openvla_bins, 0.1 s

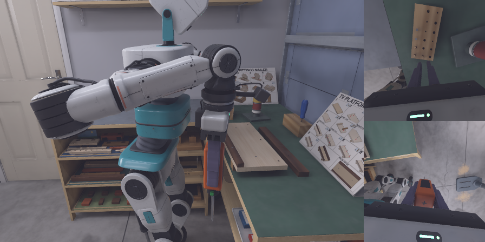R 75 125 529, 1 93 37, -26 36 -90, 42. L 300 -88 1467, 1 93 36, 100 -2 3, 18. Base. Camera 542, -2 -93 -36

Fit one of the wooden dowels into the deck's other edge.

128 128 128 128 128 128 63 129 129 134 128 128 128 35 128 128 128
